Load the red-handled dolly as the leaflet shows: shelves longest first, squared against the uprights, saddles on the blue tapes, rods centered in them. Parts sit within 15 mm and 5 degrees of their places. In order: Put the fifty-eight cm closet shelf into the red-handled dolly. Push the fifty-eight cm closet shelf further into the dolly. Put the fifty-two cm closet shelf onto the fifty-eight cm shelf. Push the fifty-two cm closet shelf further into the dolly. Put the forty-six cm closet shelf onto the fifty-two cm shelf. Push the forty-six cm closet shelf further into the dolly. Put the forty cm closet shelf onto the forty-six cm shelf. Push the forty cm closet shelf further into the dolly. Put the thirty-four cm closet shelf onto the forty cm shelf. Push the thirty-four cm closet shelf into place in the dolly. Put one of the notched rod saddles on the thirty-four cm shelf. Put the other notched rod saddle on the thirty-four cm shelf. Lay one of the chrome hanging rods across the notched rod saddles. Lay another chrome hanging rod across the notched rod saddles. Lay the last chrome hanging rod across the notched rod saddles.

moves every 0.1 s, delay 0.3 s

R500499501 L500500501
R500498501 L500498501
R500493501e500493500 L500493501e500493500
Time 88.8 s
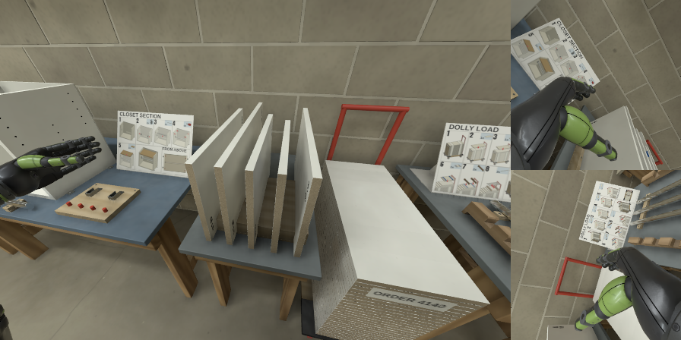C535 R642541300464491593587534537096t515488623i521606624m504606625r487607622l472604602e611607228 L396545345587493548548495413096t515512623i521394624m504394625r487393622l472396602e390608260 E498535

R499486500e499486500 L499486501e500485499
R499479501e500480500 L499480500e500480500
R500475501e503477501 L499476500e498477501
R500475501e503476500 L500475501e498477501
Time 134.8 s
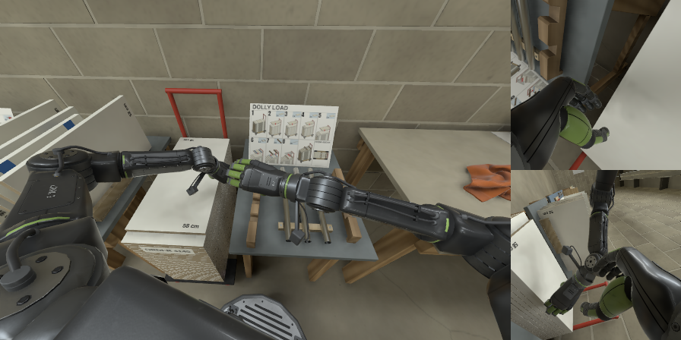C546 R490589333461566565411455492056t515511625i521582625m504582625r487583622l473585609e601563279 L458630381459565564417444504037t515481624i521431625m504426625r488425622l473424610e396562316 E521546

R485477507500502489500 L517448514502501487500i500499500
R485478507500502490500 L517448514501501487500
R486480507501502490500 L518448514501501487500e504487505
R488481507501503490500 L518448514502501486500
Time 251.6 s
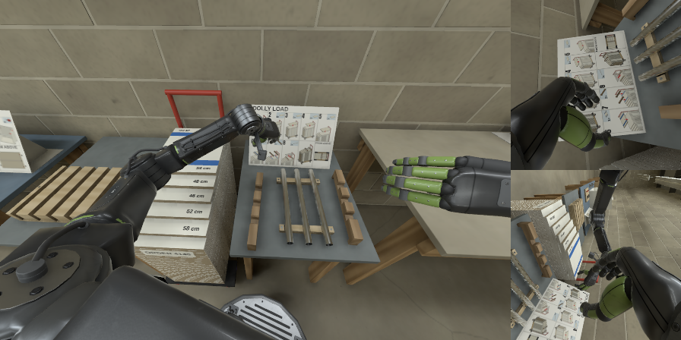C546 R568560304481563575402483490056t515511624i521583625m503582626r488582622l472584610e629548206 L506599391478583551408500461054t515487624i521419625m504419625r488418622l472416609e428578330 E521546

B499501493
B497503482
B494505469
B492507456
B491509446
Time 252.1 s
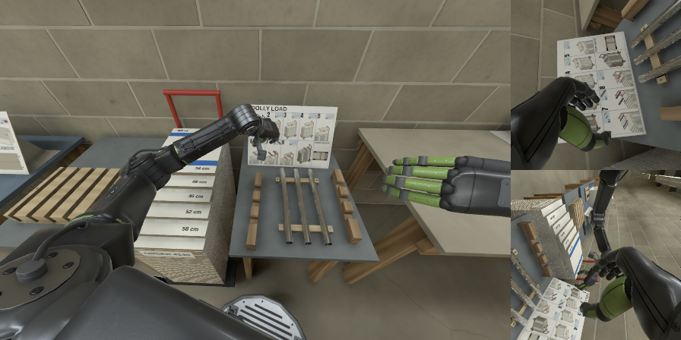C546 R568560304481563575402482490056t515511624i521583625m503582626r488582622l472584610e628548205 L506599391478583551408500461054t515487624i521419625m504419625r488418622l472416609e427578329 E521546

B489511437
B488512431
B488513427
B487513425
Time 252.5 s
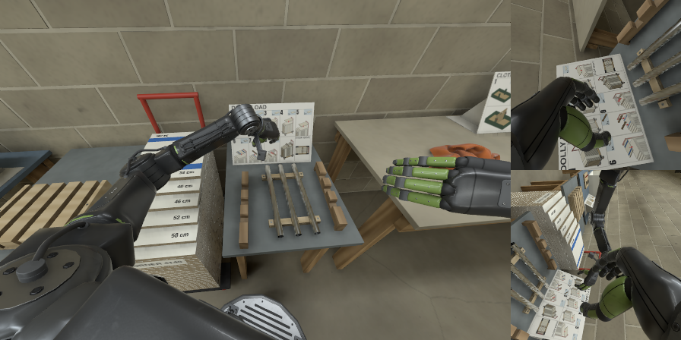C546 R568560304481563575402483490056t515511624i521583625m503582626r488582622l472584610e628548205 L506599391478583551408500461054t515487624i521419625m504419625r488418622l472416609e427578330 E521546

B487512425
B488512428
B489511434
B490510441
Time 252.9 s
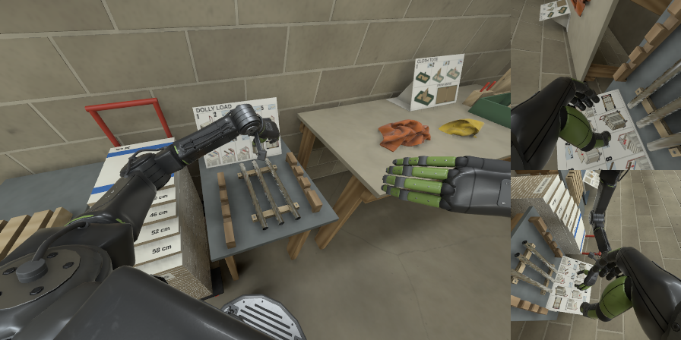C546 R568560304481563575402483490056t515511624i521583625m503582626r488582622l472584610e629548206 L506599391478583551408500461054t515487624i521419625m504419625r488418622l472416609e428578330 E521546

B492508451
B494506462
B495504475
B497502488
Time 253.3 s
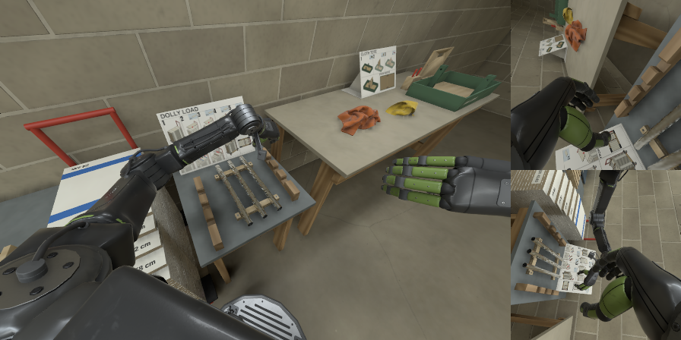C546 R568560305481563575402483490056t515511624i521583625m503582626r488582622l472584610e630548209 L506599391478583551408500461054t515487624i521419625m504419625r488418622l472416609e426578329 E521546

hold
hold
hold
E512500
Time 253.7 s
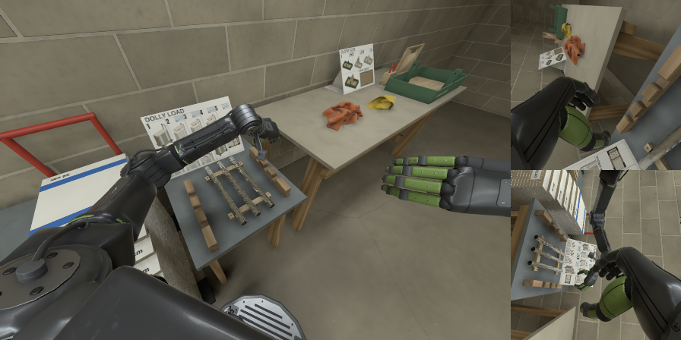C546 R568560305481563575402483490056t515511624i521583625m503582626r488582622l472584610e629548206 L506599391478583551408500461054t515487624i521419625m504419625r488418622l472416609e428578330 E521546

E536500
E561500
E571500
E557500
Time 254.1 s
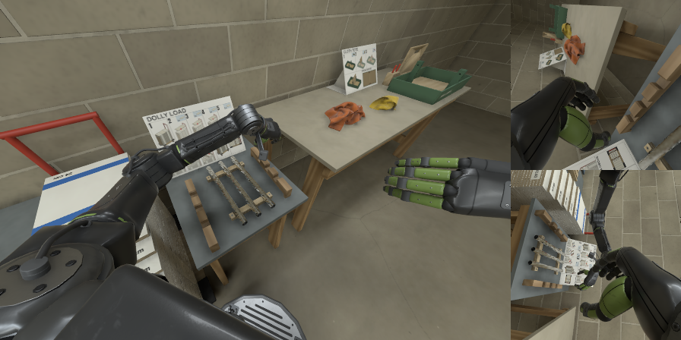C546 R572560301485563576402483495056t515511624i521583625m503582626r488582622l472584610e627548199 L514599390480583552406500465054t515487624i521419625m504419625r488418622l472416609e432578333 E523546

hold
hold
hold
hold
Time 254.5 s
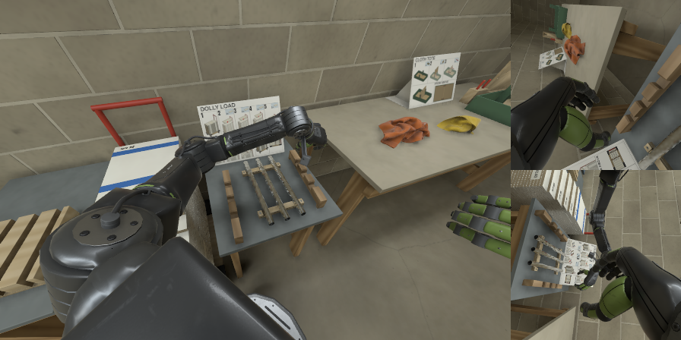C546 R586560280505563577404483520056t515511624i521583625m503582626r488582622l472584610e614548168 L552599381494583556401500490054t515487624i521419625m504419625r488418622l472416609e459578346 E538546

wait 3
L501503502
L504508504
L508517508
L511524512
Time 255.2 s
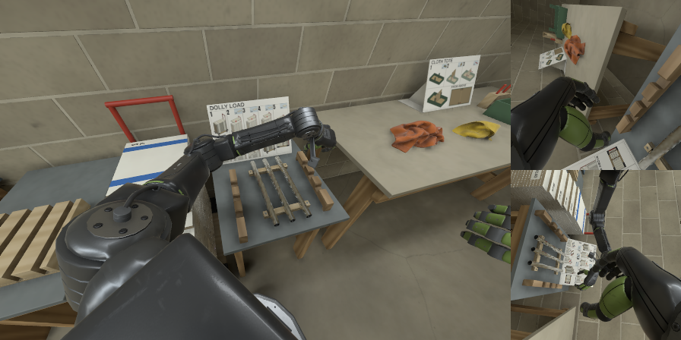C546 R587560279506563577404483521056t515511624i521583625m503582626r488582622l472584610e613548166 L555599380495583556400500491054t515487624i521419625m504419625r488418622l472416609e461578347 E539546

L514531515500499500500
L515535516
L513537514
L509536512
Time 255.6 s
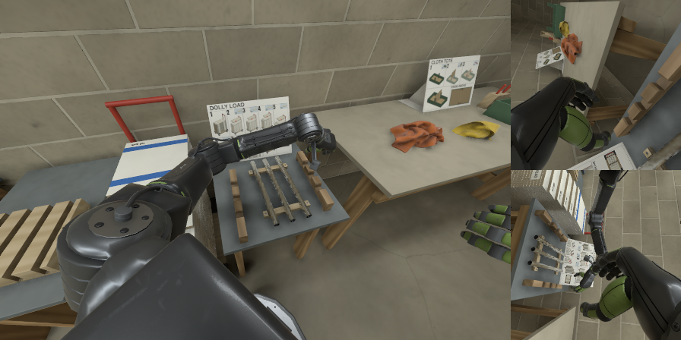C546 R587560279506563577404483521056t515511624i521583625m503582626r488582622l472584610e613548166 L558606384495583556400499491054t515487624i521419625m504419625r488418622l472416609e464581346 E539546

L505530508
L501524505
L499517503
L498510501500499499500
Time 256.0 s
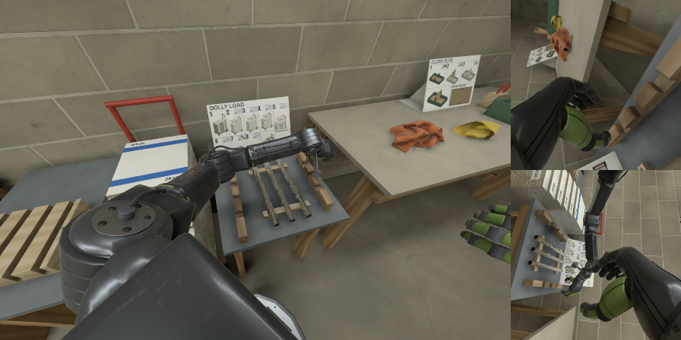C546 R587560279506563577404483521056t515511624i521583625m503582626r488582622l472584610e613548166 L564624391494583555400499490054t515487624i521419625m504419625r488418622l472416609e471587342 E539546

L499504500
hold
hold
hold
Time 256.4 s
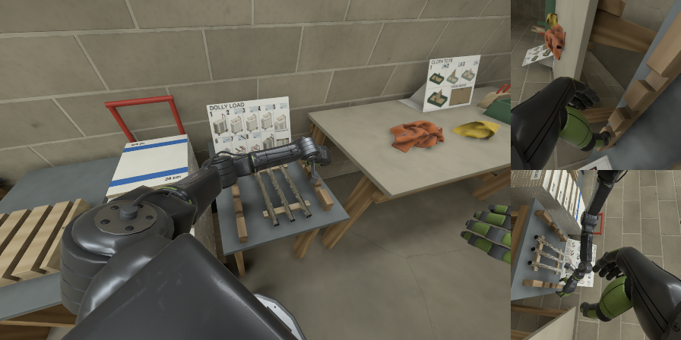C546 R587560279506563577404483521056t515511624i521583625m503582626r488582622l472584610e613548166 L565631392494583555401499490054t515487624i521419625m504419625r488418622l472416609e472589341 E539546

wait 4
L499505500t500495500i500505500m500505500r500505500l500505500
L499513501
L498522502t500495500i500505500m500505500r500505500
L497527504i500502500m500501500l500503500
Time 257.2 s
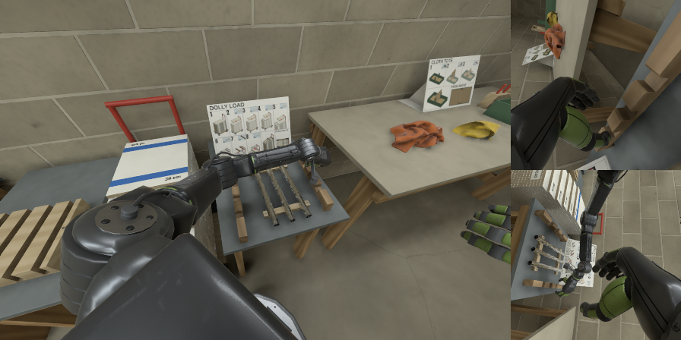C546 R587560279506563577404483521056t515511624i521583625m503582626r488582622l472584610e613548166 L565631392494583555401500490054t515487624i521419625m504419625r488418622l472416609e472589341 E539546

L497525504t500490499i500505499m500503499
L498519503501501499500t500498500i500502500m500501500
L499513502t500492499i500506499m500504499
L499508500500500500500t500504501i500499501m500500501
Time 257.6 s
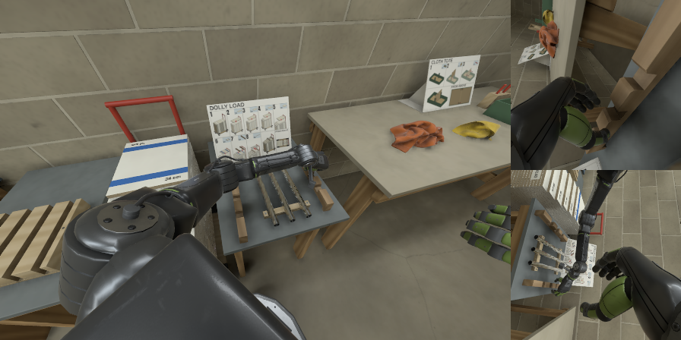C546 R587560279506563577404483521056t515511624i521583625m503582626r488582622l472584610e613548166 L564640393494583555401499489043t515482624i521424626m504424625r488424622l472421609e473592339 E539546

L499502500i500498500
L499500500
Lm500499500
hold
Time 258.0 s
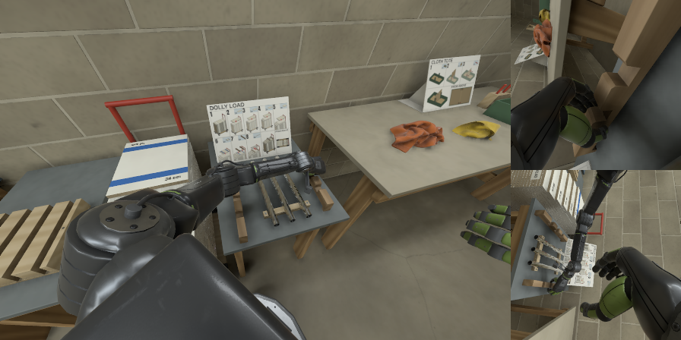C546 R587560279506563577404483521056t515511624i521583625m503582626r488582622l472584610e613548166 L564647394494583556400500490036t515478624i521428625m504426625r488424622l472423609e474594337 E539546

Lt500494499i500504500m500506499r500505500l500505500
Lt500494500m500506500
Li500504500r500505500l500505500
Lt500497500i500504500m500505500r500505500l500505500
Lt500499500i500504500m500505500r500505500l500505500
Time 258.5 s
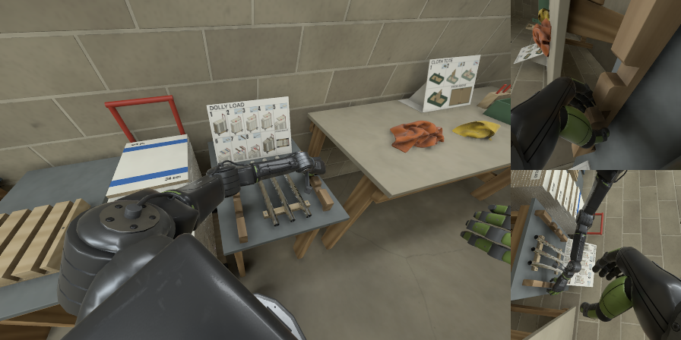C546 R587560279506563577404483521056t515511624i521583625m503582626r488582622l472584610e613548166 L564647394494583556400500490036t515479624i521427625m504428625r488427622l472425609e474594337 E539546

Lt500501500i500504500m500506500r500505500l501505500
Li500504500m500501500r500505500l501506500
Lt500493499i500502500m500502499r500505500
Lt501479495i500507498m500504498
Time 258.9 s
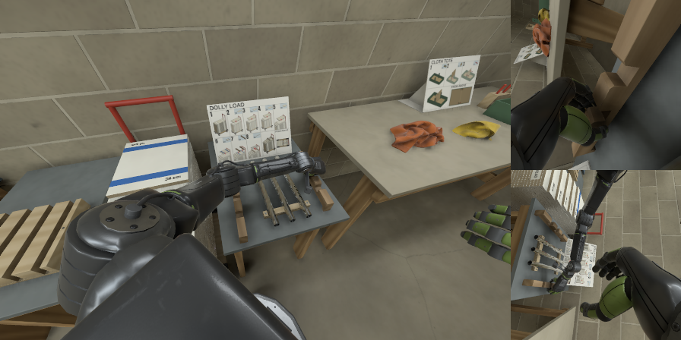C546 R587560279506563577404483521056t515511624i521583625m503582626r488582622l472584610e613548166 L564647394494583556400500490028t515476625i521432625m504433626r488433622l472431609e474594337 E539546

Lt503468489i499513496m501508497r500504499
Lt503466487i499515495m501509497r500506498
L499496500t503466486i499517494m501511496l500502500
L499493500t503467487r501507498
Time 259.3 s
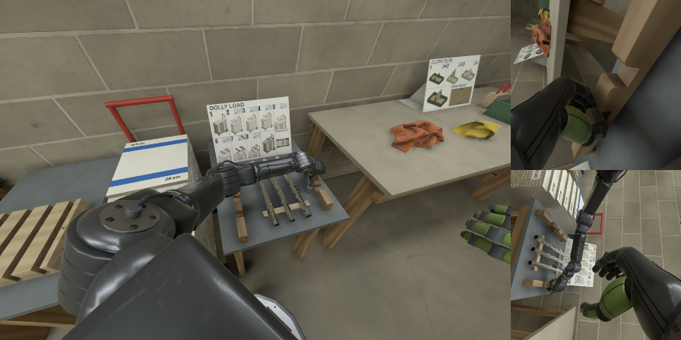C546 R587560279506563577404483521056t515511624i521583625m503582626r488582622l472584610e613548166 L564647394494583556400500490025t515475625i521434625m504435625r488436622l473436609e474594337 E539546

L499485500
L498476499i500518494m500511496
L497464499e492486510
L496458498
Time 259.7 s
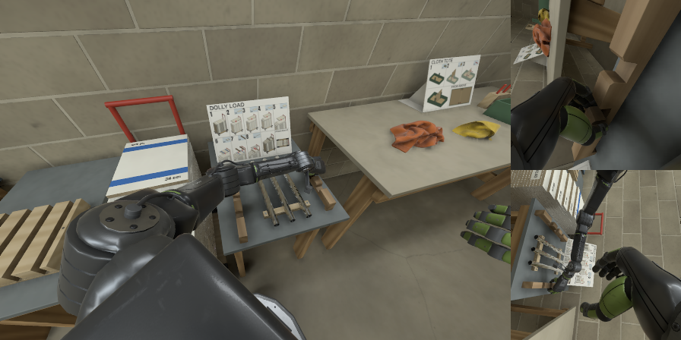C546 R587560279506563577404483521056t515511624i521583625m503582626r488582622l472584610e613548166 L564646394494583556400500490024t518473624i521433625m504435625r488437622l473438609e473593337 E539546

L496462499t499467486
L497473499
L498486500
L499494500
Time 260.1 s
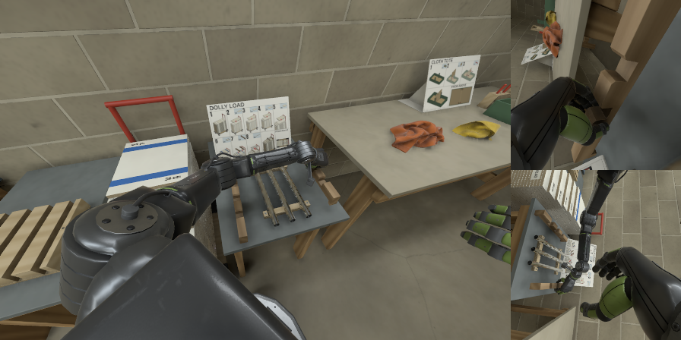C546 R587560279506563577404483521056t515511624i521583625m503582626r488582622l472584610e613548166 L563633394494583556400500490024t518473624i521433625m504436625r488438622l473438609e471589341 E539546

hold
Lt498467487
L498498499
L493497497500499500500
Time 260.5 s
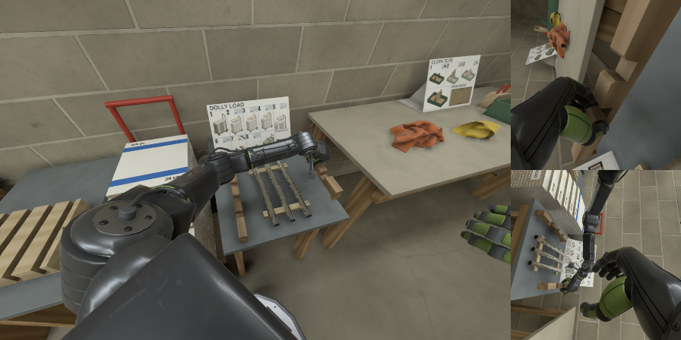C546 R587560279506563577404483521056t515511624i521583625m503582626r488582622l472584610e613548166 L563626394494583556400500490024t518473624i521433625m504436625r488438622l473438609e470586342 E539546

L486496496500497500500
L475494493500495500500
L465492490500493500500
L456490488500491500500
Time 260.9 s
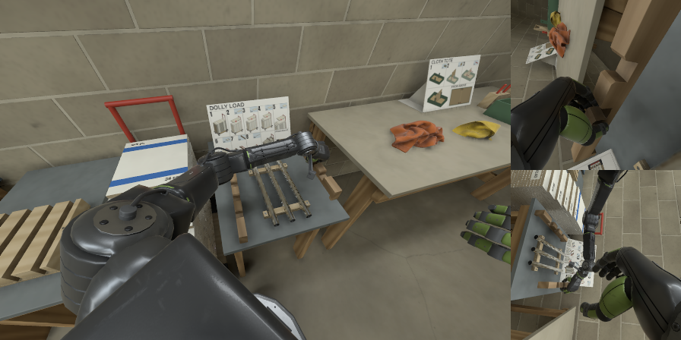C546 R587560279506563577404483521056t515511624i521583625m503582626r488582622l472584610e613548166 L560625393493583556401500488024t517473624i521433625m504436625r488438622l473438609e467587342 E539546

L451489486500490500500t497467487m501510496
L449489486500490500500
L448489486500489501500
L448488486500489501500
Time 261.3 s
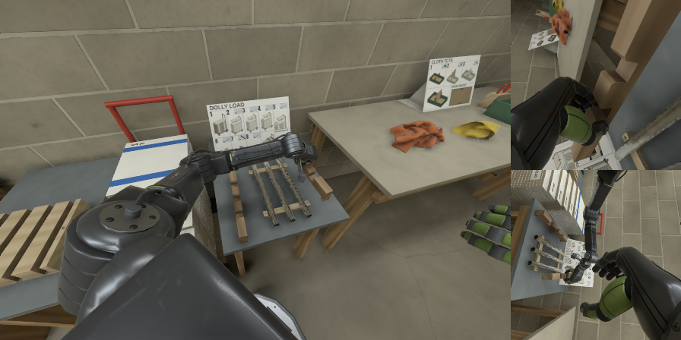C546 R587560279506563577404483521056t515511624i521583625m503582626r488582622l472584610e613548166 L545622389488582555403500478024t517473624i521433625m504436625r488438622l473438609e456588343 E539546

L449488486499489500500
L449489486499489500500e459482493
L448489485500489501500e460478492
L448489485500489501500e460475489
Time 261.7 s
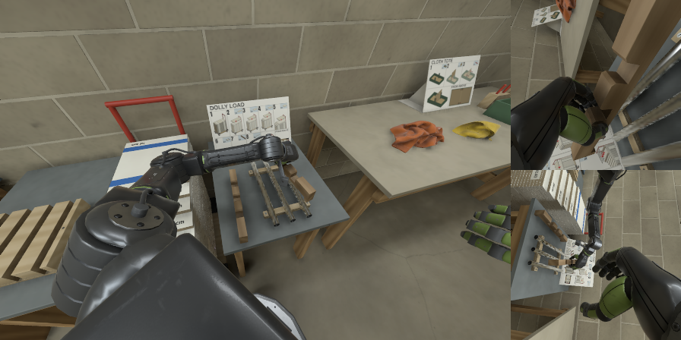C546 R587560279506563577404483521056t515511624i521583625m503582626r488582622l472584610e613548166 L520617382478582553408501461024t516473624i521434625m504435625r488437622l473438609e433584340 E539546

L448489486500489501500
L448488487500489501500
L448489489499488500500
L448489493499487500500
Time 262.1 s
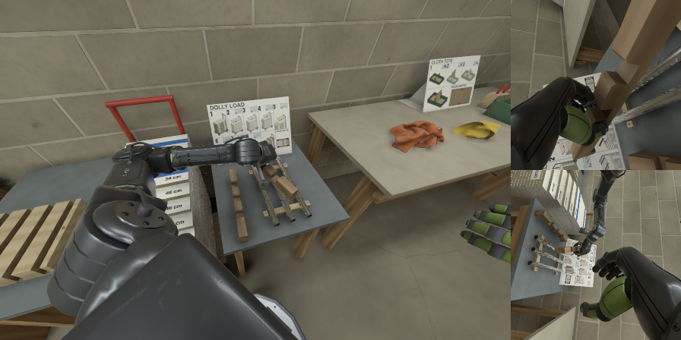C546 R587560279506563577404483521056t515511624i521583625m503582626r488582622l472584610e614548166 L497612376470582549415501447024t516473624i521434625m504435625r488437622l473438609e415573335 E539546

L449490498499486500500
L449490503500485500500
L448491507500483500500
L448491510499483500500
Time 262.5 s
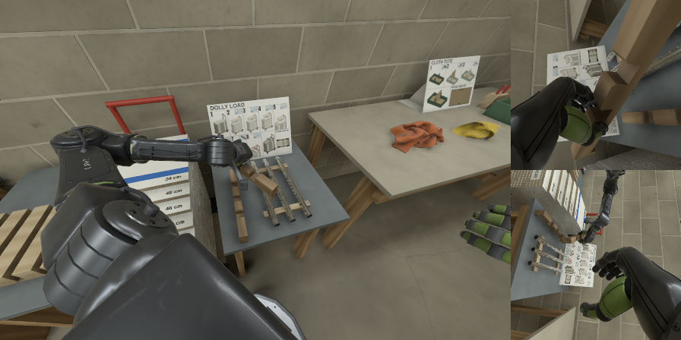C546 R587560279506563577404483521056t515511624i521583625m503582626r488582622l472584610e614548166 L475608373462582542427500432024t516473624i521434625m504435625r488437622l473438609e401553327 E539546

L449491511499483500500
L449491511500483500500e493471478
L449492511500483500500
L449493513499484500500
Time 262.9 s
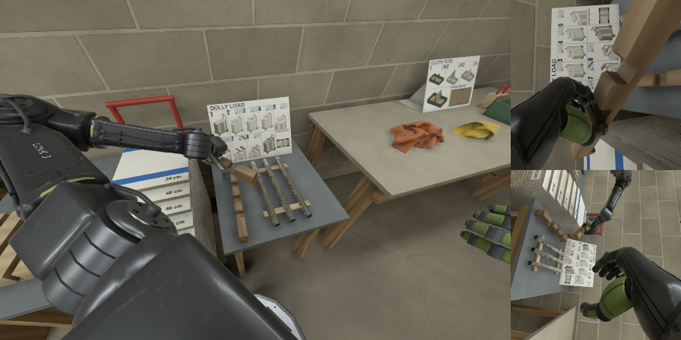C546 R587560279506563577404483521056t515511624i521583625m503582626r488582622l472584610e614548166 L452605377452582531446500416024t516473624i521434625m504435625r488437622l473438609e395533317 E539546

L451494516499485500500
L454498521500486499500
L457501526500488499500
L458504530499490500500
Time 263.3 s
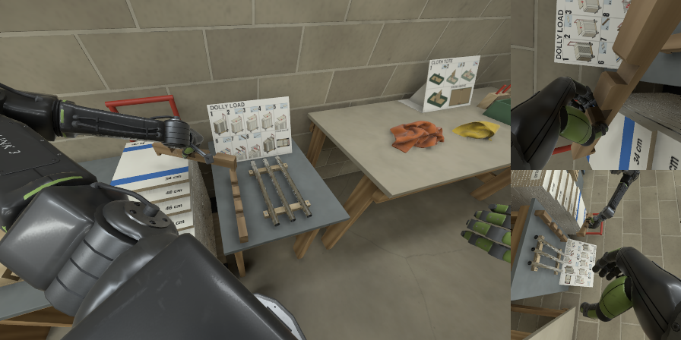C546 R587560279506563577404483521056t515511624i521583625m503582626r488582622l472584610e614548166 L429602382447583518467499405024t516473624i521434625m504435625r488437622l473438609e394524310 E539546

L460506533499491500500
L461506534499491500500
L461506535499491500500
L461506535499491500500
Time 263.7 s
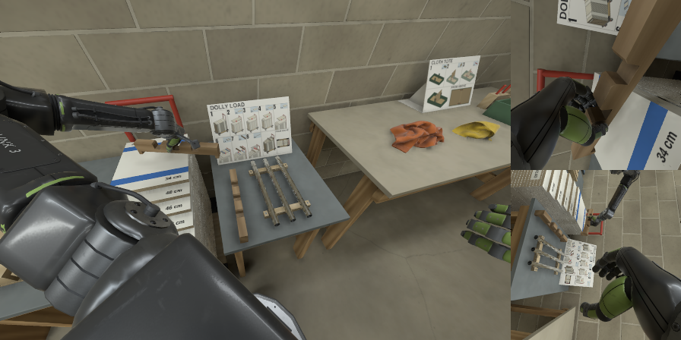C546 R587560279506563577404483521056t515511624i521583625m503582626r488582622l472584610e614548166 L411604395446584507484498401024t516473624i521434625m504435625r488437622l473438609e394526312 E539546

L461505535499492500500
L461505534500492500500
L461506533500492500500
L463508529500493500500
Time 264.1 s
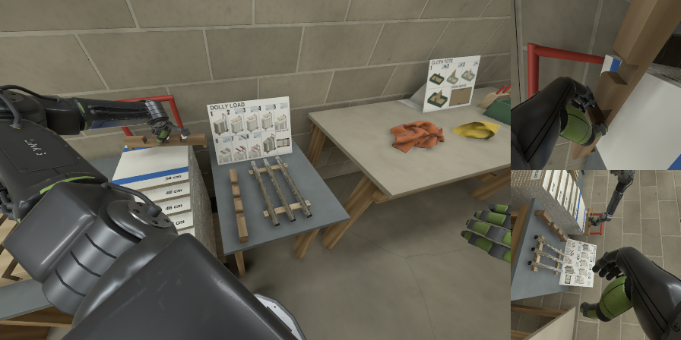C546 R587560279506563577404483521056t515511624i521583625m503582626r488582622l472584610e614548166 L393608410446584498497496400024t516473624i521434625m504435625r488437622l473438609e396537319 E539546

L466509523500494500500
L472510515500496500500t497467487m500509497r500507497
L478510508
L485507503
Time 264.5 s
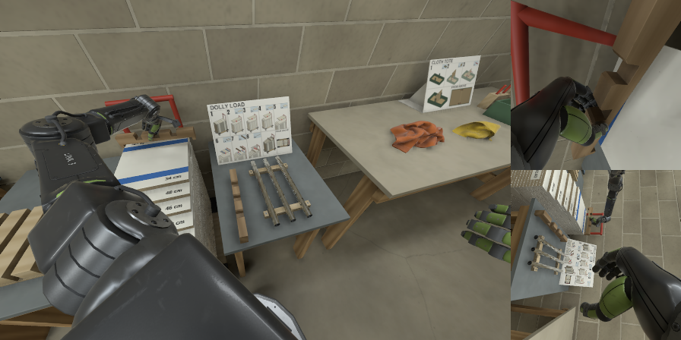C546 R587560279506563577404483521056t515511624i521583625m503582626r488582622l472584610e614548166 L376612422447585490509494401024t516473624i521434625m504435625r488437622l473438609e402555328 E539546

L492504500
hold
L500499499
hold
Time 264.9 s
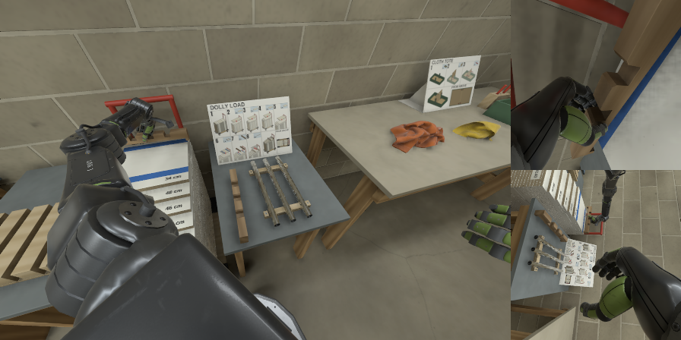C546 R587560279506563577404483521056t515511624i521583625m503582626r488582622l472584610e614548166 L369616424447584489510494401024t515473624i521434625m504435626r487437622l473438609e406561331 E539546

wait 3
L502498500
L503498500
hold
hold
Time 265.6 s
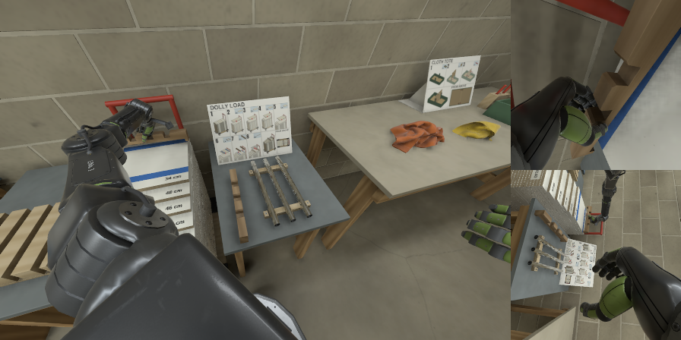C546 R587560279506563577404483521056t515511624i521583625m503582626r488582622l472584610e614548166 L368616424447584490510494401024t515473624i521434625m504435626r487437622l473438609e406561331 E539546

hold
L501500499501497500500
L502503500502495500500
L503507500502496500500
L503510500501497500500
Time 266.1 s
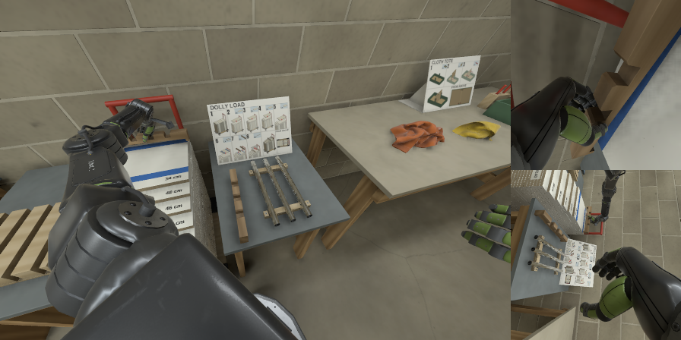C546 R587560279506563577404483521056t515511624i521583625m503582626r488582622l472584610e614548166 L369617424447584490511495401024t515473624i521434625m504435626r487436622l473438609e407562331 E539546

L501510499501498500500
L501508499
L501505499
L501503499
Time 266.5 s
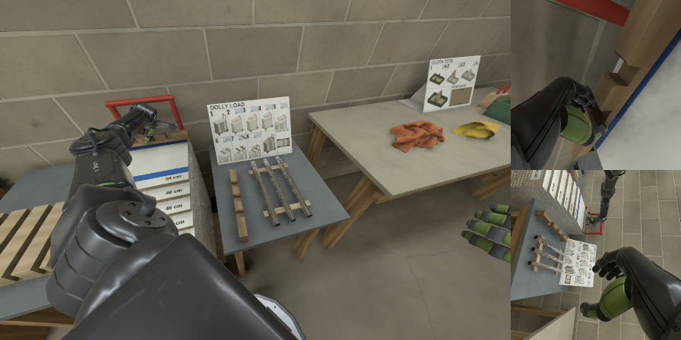C546 R587560279506563577404483521056t515511624i521583625m503582626r488582622l472584610e614548166 L370621425448585488517497401024t515473624i521434625m504435626r487436622l473438609e409564332 E539546

L500500499t500467487r501506498
L500499499
hold
hold
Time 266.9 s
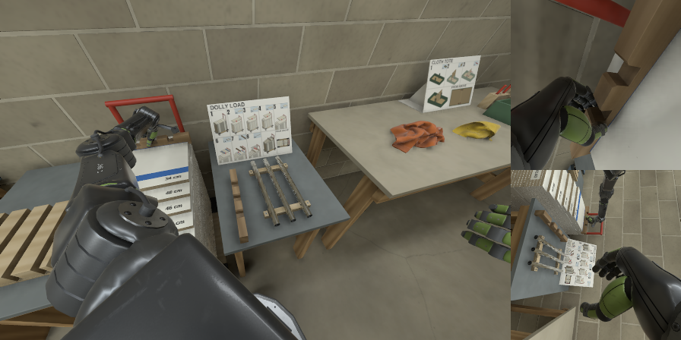C546 R587560279506563577404483521056t515511624i521583625m503582626r488582622l472584610e614548166 L370624425448585489517497401024t515473624i521434625m504435626r487436622l473438609e410566333 E539546

L501498499t499483495i499509497m500505498r500503499
Lt500501500i500501500m500501500r500501500
Lt500502500i500498500m500498500r500498500l500498500
Lt500503500i501496500m500496500r500495500l500495500
Lt499509500i500489500m500491500r500488500l500486500
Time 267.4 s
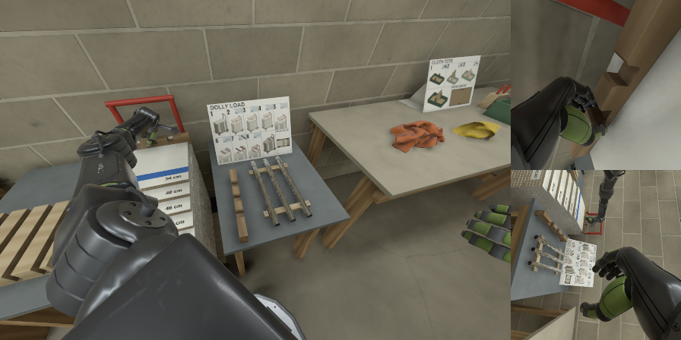C546 R587560279506563577404483521056t515511624i521583625m503582626r488582622l472584610e614548166 L369624425448585489517497402025t515475624i521434625m504435626r488436622l473438609e410566333 E539546

Lt500513499i500486500m500487499r500486500l501486500
Lt500509500i500491500m500490500l500487500
Lt500503500i500497500l500492500
hold
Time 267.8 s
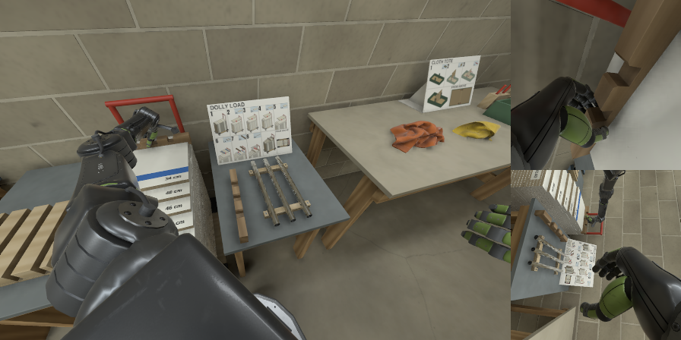C546 R587560279506563577404483521056t515511624i521583625m503582626r488582622l472584610e614548166 L369624425448585489517497401043t515483625i521424625m504426626r488426622l473427610e410566333 E539546

hold
L501498499t500499500
L500497499
L500497499
L500497499
L501493499
